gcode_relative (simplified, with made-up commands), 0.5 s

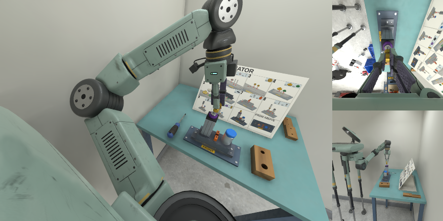R 579 58 238, 1 -28 -96, 100 1 1, 10. Base. Camera 226 45 483, 62 39 -68, 54 -84 0

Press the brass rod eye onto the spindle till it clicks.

G91 G1 X0.0 Y1.7 Z-5.9 A-0.3 B0.4 C0.0 S0.0
